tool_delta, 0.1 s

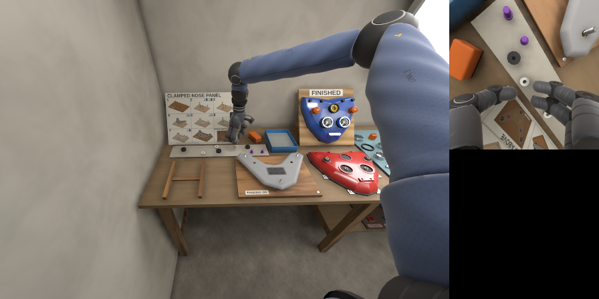R 69 532 733, 0 100 0, -59 0 -81, 24, tips 0 -24 158, 15 24 159, -15 23 160. Base. Camera 600, 0 64 77, 100 0 0

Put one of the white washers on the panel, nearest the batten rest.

R500500500500500500502t500498500i500500500m500502500 B500500500
